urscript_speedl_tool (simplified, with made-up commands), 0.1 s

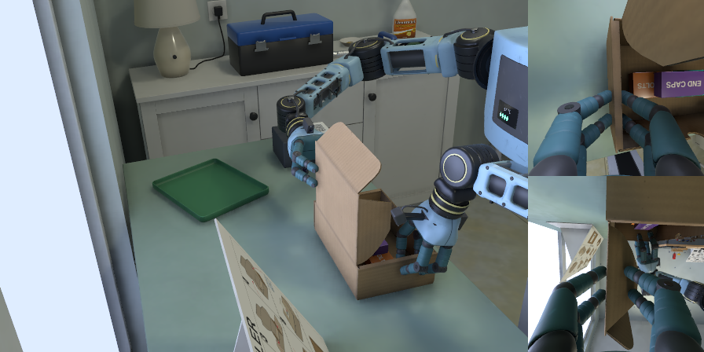R 87 506 971, 24 21 -95, 97 5 25, 21, tips 19 -19 131, 19 18 131, -19 25 132, -19 -21 132. L 227 608 797, -31 94 15, -20 -21 96, 3, tips 19 9 130, 19 -11 130, -19 -11 130, -19 8 130. Base. Camera 661, -3 46 89, 100 6 0

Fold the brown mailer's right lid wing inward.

right: speedl(in_tool([-0.001, 0.001, 0.016, 0.00, 0.00, 0.00]), a=5)
right: rq_move(235)
right: set_thumb([0.000, 0.016, -0.010])
right: set_index([0.000, -0.006, -0.010])
right: set_middle([0.000, -0.012, -0.010])
right: set_ring([0.000, 0.026, -0.010])
left: speedl(in_tool([0.000, 0.000, 0.000, 0.00, 0.00, 0.00]), a=5)
left: rq_move(255)
left: set_thumb([0.000, 0.000, 0.000])
left: set_index([0.000, 0.000, 0.000])
left: set_middle([0.000, 0.000, 0.000])
left: set_ring([0.000, 0.000, 0.000])
set_base([0.000, 0.000, 0.00])
